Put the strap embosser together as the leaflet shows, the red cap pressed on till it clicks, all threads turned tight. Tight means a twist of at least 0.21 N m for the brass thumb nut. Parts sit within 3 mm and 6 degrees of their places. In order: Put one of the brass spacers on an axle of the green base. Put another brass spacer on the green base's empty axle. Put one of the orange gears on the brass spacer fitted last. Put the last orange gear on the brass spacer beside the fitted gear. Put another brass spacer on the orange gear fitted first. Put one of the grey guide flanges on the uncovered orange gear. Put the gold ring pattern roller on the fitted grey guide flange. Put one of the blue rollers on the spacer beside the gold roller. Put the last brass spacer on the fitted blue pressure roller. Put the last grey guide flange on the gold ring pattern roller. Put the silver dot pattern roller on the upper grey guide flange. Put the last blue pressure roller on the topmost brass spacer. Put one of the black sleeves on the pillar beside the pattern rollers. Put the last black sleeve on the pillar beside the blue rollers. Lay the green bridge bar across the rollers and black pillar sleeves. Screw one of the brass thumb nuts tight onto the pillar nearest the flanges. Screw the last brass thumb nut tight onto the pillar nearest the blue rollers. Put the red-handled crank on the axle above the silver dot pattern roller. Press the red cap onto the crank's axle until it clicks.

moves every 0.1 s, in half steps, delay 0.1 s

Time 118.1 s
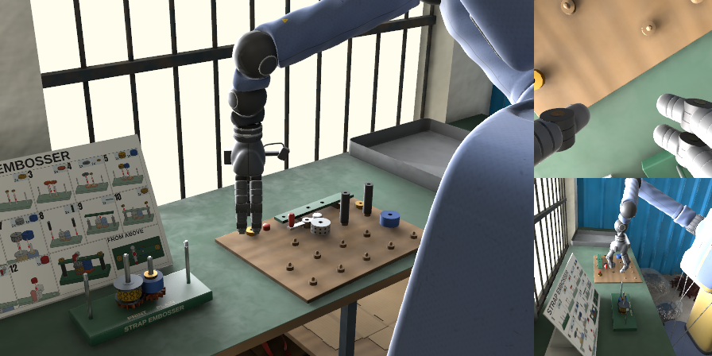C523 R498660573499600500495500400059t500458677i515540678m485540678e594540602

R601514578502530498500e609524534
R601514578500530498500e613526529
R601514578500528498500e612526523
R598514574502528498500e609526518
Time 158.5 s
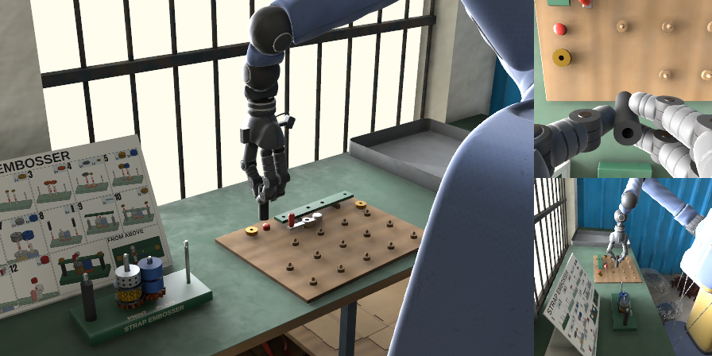C523 R491646568501600500557500418009t500483676i515515678m485516677e588525593

R400472416e401494456
R400474416e400496450
R400474418e406496447
R408474425e414498448
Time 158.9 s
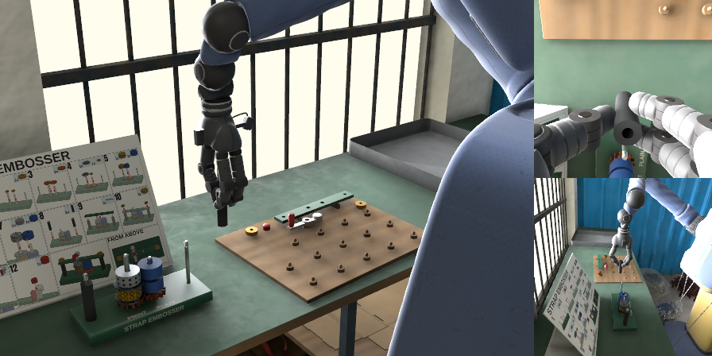C523 R470640550501600500557500418009t500483676i515515678m485516677e567522581

R429480439500498502500e434500459
R452486458e457502473
R478492477e478504488
hold
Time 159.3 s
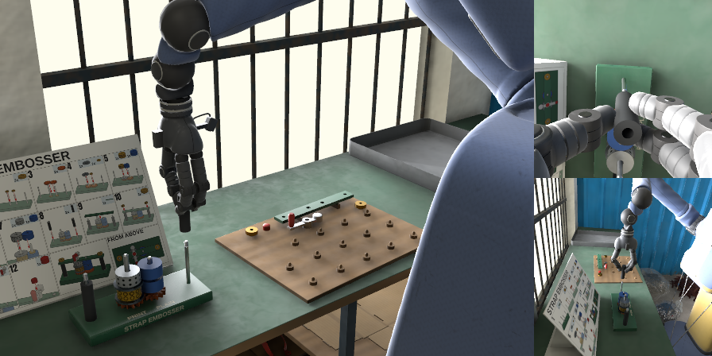C523 R456637539500600500558500418009t500483676i515515678m485516677e557522574

R500496498
hold
hold
hold
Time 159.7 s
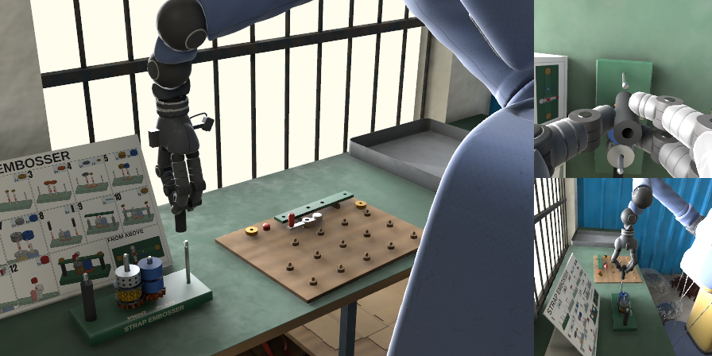C523 R456637539500600500558500418009t500483676i515515678m485516677e557522574

R501498496
R501500496
hold
hold
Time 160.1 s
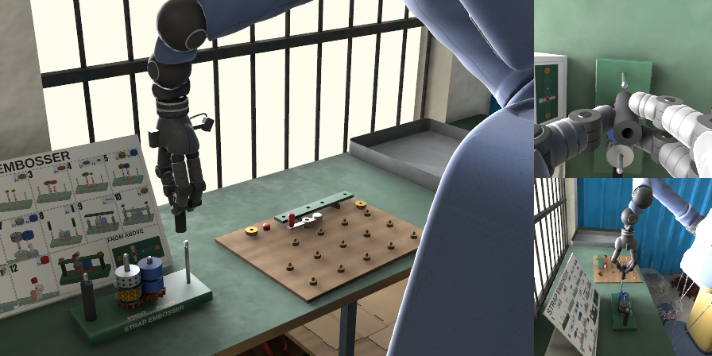C523 R456637539500600500558500418009t500483676i515515678m485516677e557522574

hold
R506514501498500498500
R513532506
R512538508
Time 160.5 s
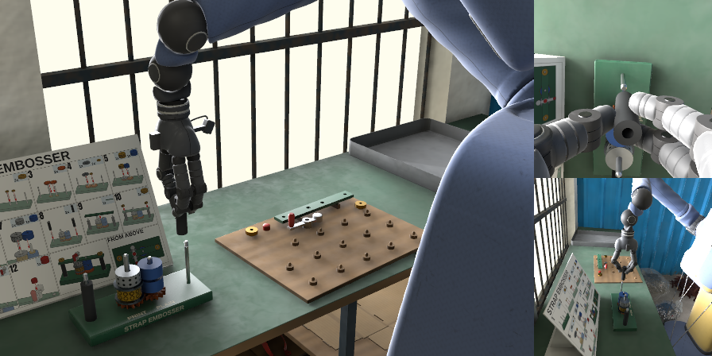C523 R458642540501600499558499418009t500483676i515515678m485516677e557524576

R507528503
R502514498
hold
hold
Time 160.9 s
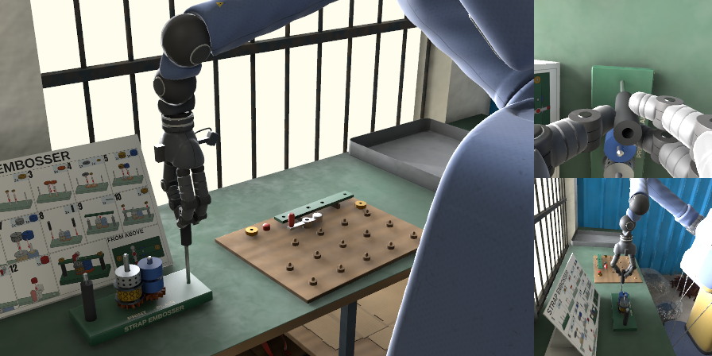C523 R458645540501600499558499418009t500483676i515515678m485516677e557526578

hold
hold
hold
R500518498
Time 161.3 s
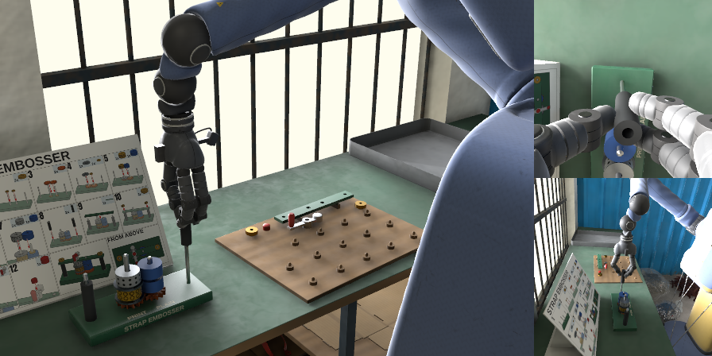C523 R458645540500600499558499418009t500483676i515515678m485516677e557526578

R500542498
R500564498e480538512
R499574496e478542512
R501568496t500505498m500497499e480544512
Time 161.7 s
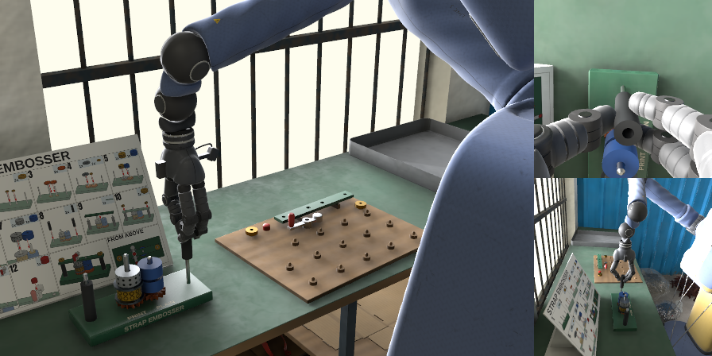C523 R458659541501600499558498418009t500483676i515514678m485516677e553533580

R503560495e484542513
R501542496t500506498e490532510
R501526496e491522506
R501510496i500496499
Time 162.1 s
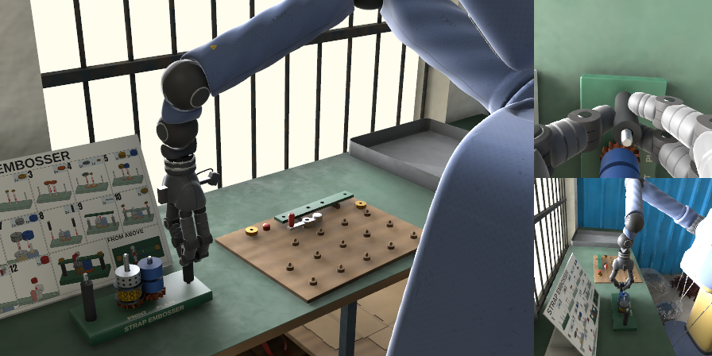C523 R458667541501600499558499418009t500483676i515514678m485516677e551539581

hold
hold
R500498498t500505498i500497499
R500494498t500502500i500499500m500499500
R501478496t500499500i500501500m500501500
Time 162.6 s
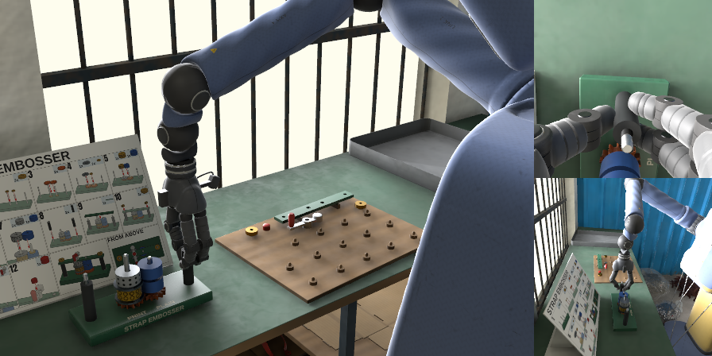C523 R458668541501600499558499418010t500483676i515514678m485516677e551539582

R502458498t500498500i500502500m500502500
R507430505t500497500i500504500m500504500
R518416519t500496500i500505500m500505500
R543448551t500488500i500514500m500514500e558470520
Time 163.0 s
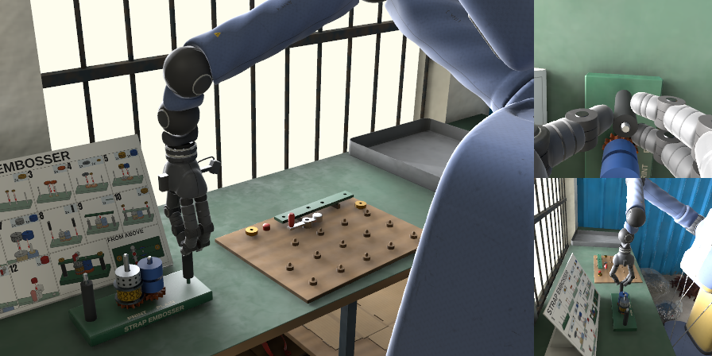C523 R461653544500600499558499418019t500478677i515519678m485521677e556532581

R567492584t500488500i500514500m500513500e576492541
R582518599500498498500m500509501e587506554
R582518599e588510552
R582516595e587510546
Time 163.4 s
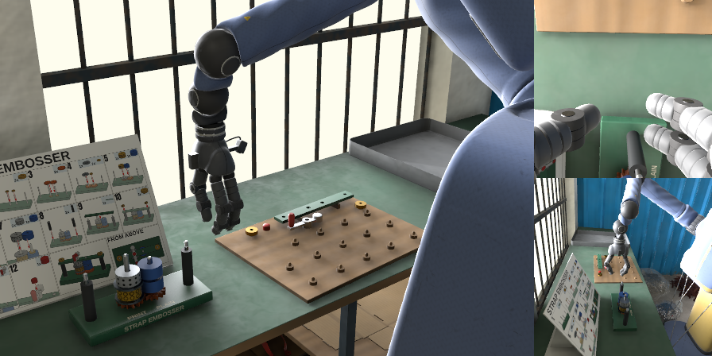C523 R476656562500600499559499419042t500467677i515531678m485532678e574532591

R584514595502498500500e588512541
R584514595e590512539
R584516597e589514535
R582516599502498500500e587516532
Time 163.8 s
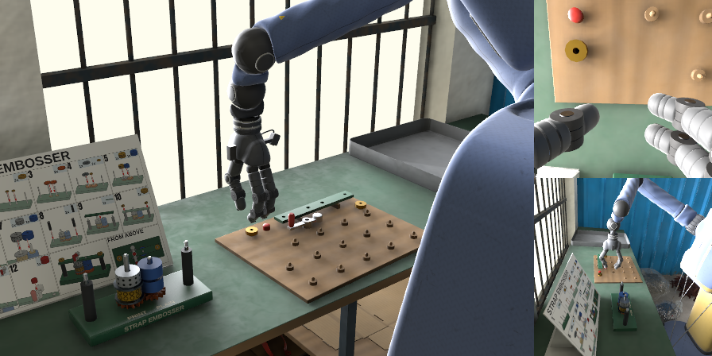C523 R494660583500600499559499419042t500467677i515532678m485532678e594534600

R580516598e582516526
R582514595e581516522
R584514597502498500500e583526524
R582514597e587550532
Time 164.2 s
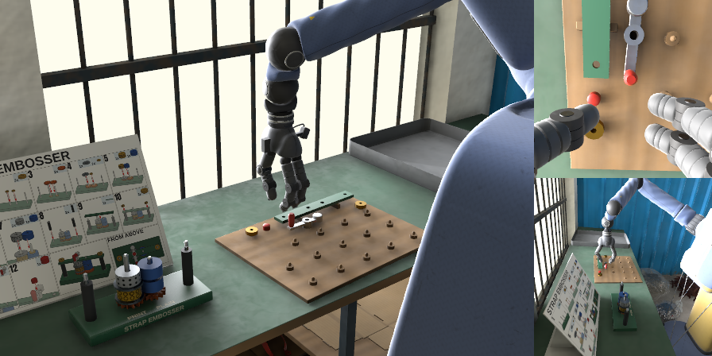C523 R514664607500600499561500421042t500467677i515532678m485532678e613537605

R582516597e582554528
R579516594e570536516
R572516585502498500500e556522508
R548522557
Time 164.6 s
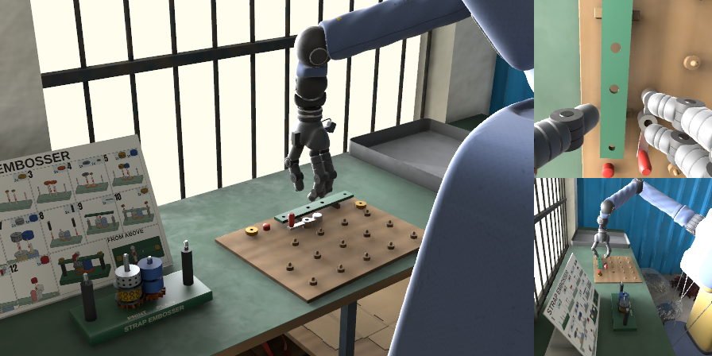C523 R530669627499600499562500421042t500467677i515532678m485532678e630545609

R528528530
R510520510
hold
R500496498
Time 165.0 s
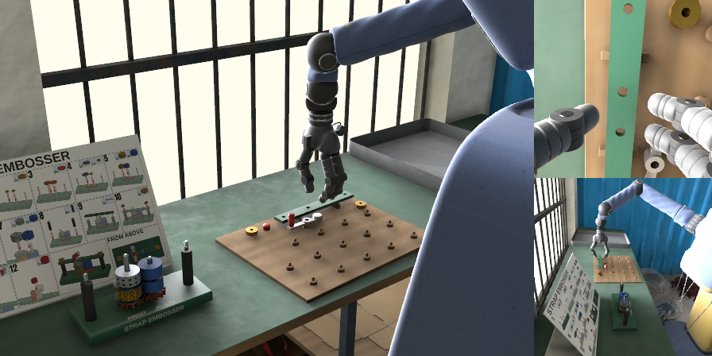C523 R532672630500600500562500421042t500467677i515532678m485532678e632547610

hold
hold
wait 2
R498496498
hold
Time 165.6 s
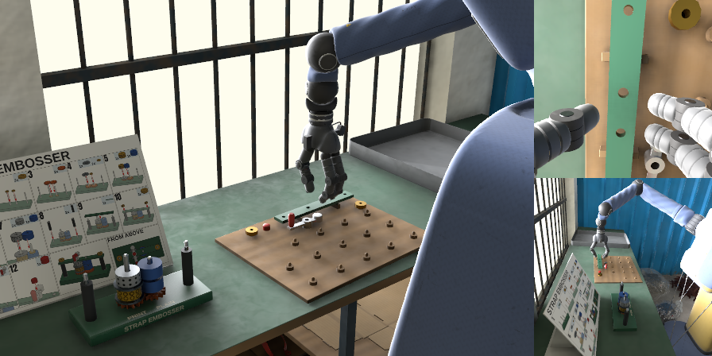C523 R532672630500600500562500421042t500467677i515532678m485532678e632547610

hold
hold
R501518496e500530510
R503540495e501554518
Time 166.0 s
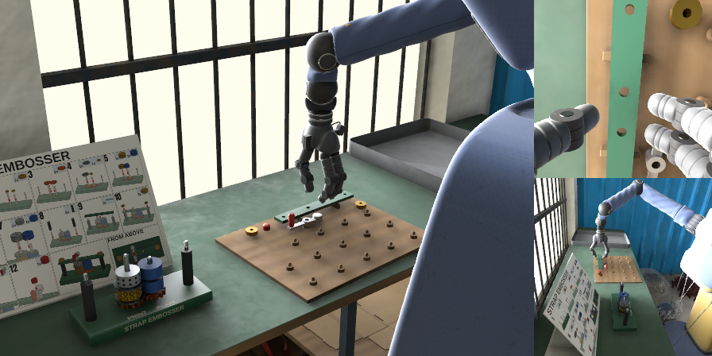C523 R532675630500600500562500421042t500467677i515532678m485532678e632549610

R504544499e499550516
R500530498500500500500e496532511
R497514496
hold
